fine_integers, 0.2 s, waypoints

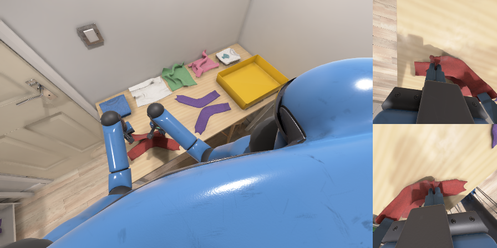R 439 -48 86, -1 0 -100, -63 -78 0, 4. L 483 136 87, 0 0 -100, 17 -98 0, 5. Base. Camera 87 -27 841, 40 -19 -89, -43 -90 0
43891,-4776,8604,-29607,10506,92,440,48346,13614,8698,31294,2723,-13,458,0,0,0

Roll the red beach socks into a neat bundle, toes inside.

45380,-4486,8441,-29593,10496,49,590,49818,13963,8470,31293,2743,17,610,4,1,0
